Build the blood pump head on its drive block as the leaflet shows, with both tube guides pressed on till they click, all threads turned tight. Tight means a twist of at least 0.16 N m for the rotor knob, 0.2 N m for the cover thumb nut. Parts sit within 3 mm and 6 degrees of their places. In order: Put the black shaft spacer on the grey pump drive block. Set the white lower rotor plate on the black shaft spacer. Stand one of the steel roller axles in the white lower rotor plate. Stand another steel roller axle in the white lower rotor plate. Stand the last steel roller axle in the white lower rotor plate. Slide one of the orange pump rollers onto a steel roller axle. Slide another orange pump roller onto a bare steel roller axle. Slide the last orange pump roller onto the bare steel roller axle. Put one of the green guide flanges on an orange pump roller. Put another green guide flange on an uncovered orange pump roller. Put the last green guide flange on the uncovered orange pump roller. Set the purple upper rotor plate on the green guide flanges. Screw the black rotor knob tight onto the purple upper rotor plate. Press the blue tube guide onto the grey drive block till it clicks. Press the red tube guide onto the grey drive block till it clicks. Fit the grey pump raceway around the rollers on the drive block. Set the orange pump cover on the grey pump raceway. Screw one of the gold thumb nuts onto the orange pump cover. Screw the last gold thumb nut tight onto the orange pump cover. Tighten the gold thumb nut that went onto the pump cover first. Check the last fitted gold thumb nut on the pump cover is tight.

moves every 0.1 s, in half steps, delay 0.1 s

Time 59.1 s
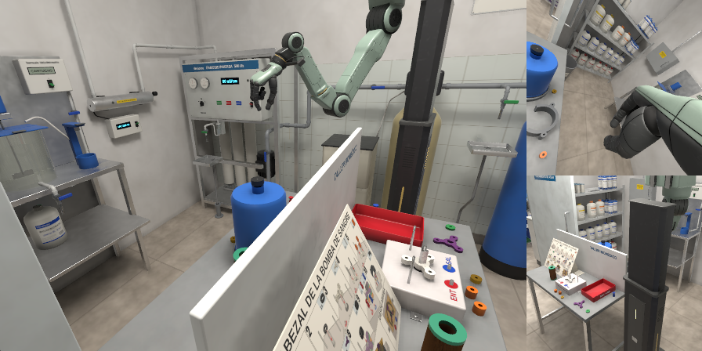C524 R494542519492599514408498462009t519536649i521575650m508553590r486549580e577549551

B560500500
B562500500
B563500501
B563500501
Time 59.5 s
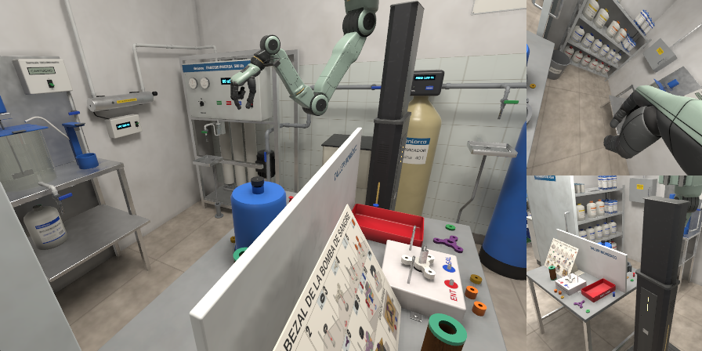C524 R473542535492599514408498462009t519536649i521575650m508553590r486549580e555549567

B562500501
B561500502
B559500502
B556500501
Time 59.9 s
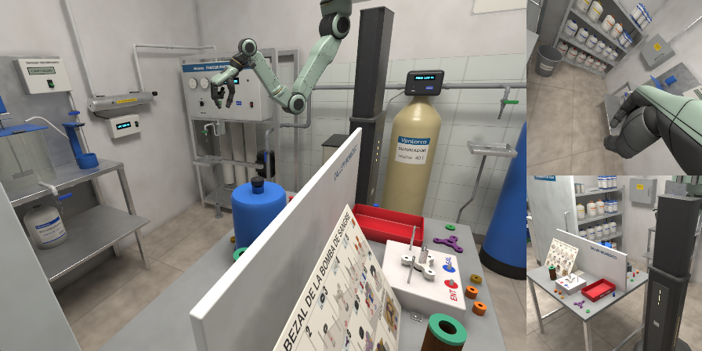C524 R449542551492599514408498461009t519536649i521575650m508553590r486549580e532549583

B553500500
B549500500
B545500500
B540500500
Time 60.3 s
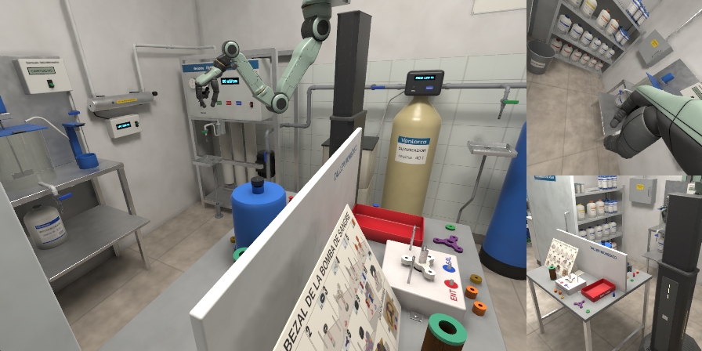C524 R430542564492599514408498461009t519536649i521575650m508553590r486549580e513549597

B535500500
B529500500
B523500500
B516500500
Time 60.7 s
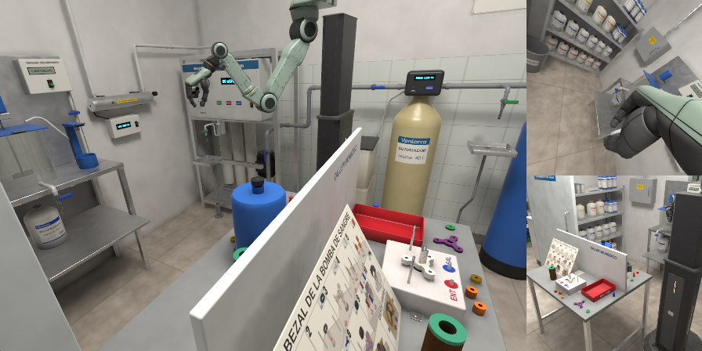C524 R417542574492599514408498461009t519536649i521575650m508553590r486549580e499549606

B510500500
hold
B502500503
B505500507
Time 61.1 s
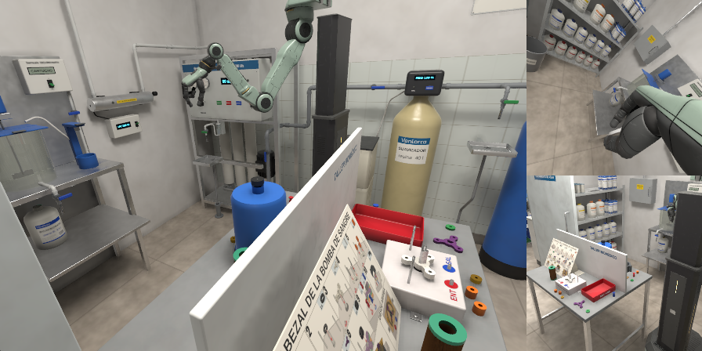C524 R413542576492599514408498461009t519536649i521575650m508553590r486549580e495549609

B509500512
B512500517
B515500521
R500500498 B519501526
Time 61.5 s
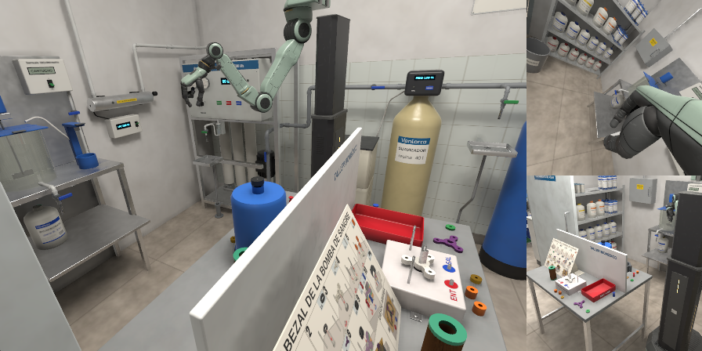C524 R412542573492599513409498458009t519536649i521575650m508553590r486549580e493549608

B522501531
B525501534
B528501537
B531501542
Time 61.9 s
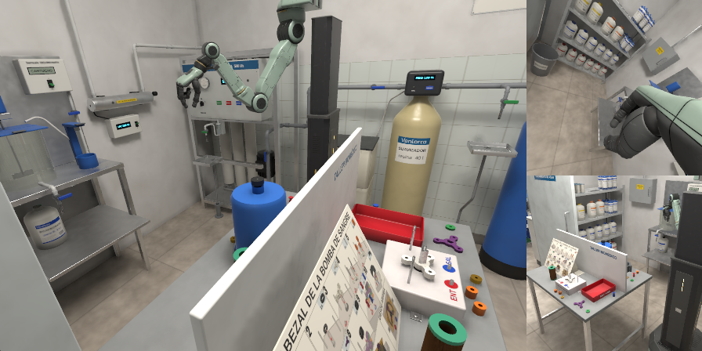C524 R409542564490599513414498450009t519536649i521575650m508553590r486549580e486549607

B534502546
B536502550
B538502552
B541502555
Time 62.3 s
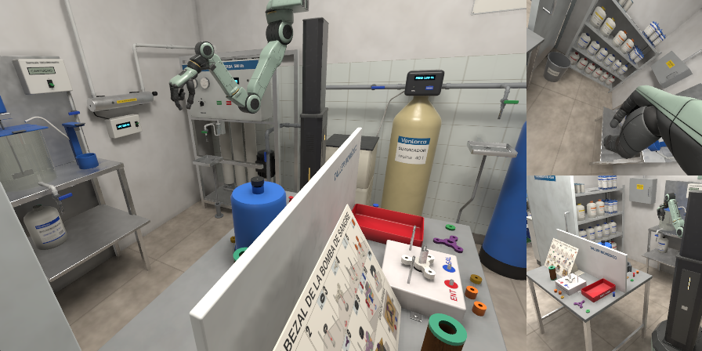C524 R406542550489599511422498438009t519536649i521575650m508553590r486549580e477549603

B543502558
R498502500 B544503561
B546503563
R503500497 B547503564
